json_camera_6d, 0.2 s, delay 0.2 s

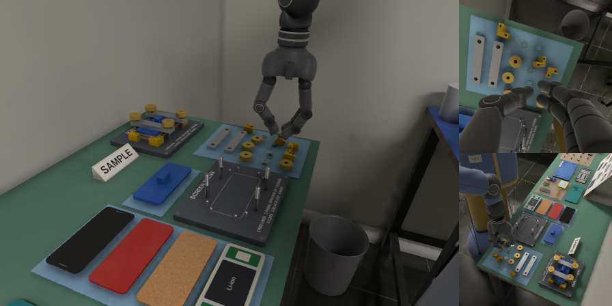R 117 -60 676, -4 87 50, 99 11 -11, 5, tips 0 -14 176, 15 13 178, -15 13 178. Camera 1157, 4 -87 -50
{"arm": {"position": [0.117, -0.060, 0.676], "rotation": [0.151, -0.484, 0.862, 0.988, 0.112, -0.110], "gripper": 0.005, "thumb": [0.000, -0.014, 0.176], "index": [0.015, 0.013, 0.178], "middle": [-0.015, 0.013, 0.178]}}

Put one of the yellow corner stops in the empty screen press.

{"arm": {"position": [0.104, -0.045, 0.700], "rotation": [0.150, -0.483, 0.862, 0.988, 0.112, -0.110], "gripper": 0.016, "thumb": [0.000, -0.021, 0.176], "index": [0.015, 0.019, 0.178], "middle": [-0.015, 0.019, 0.178]}}
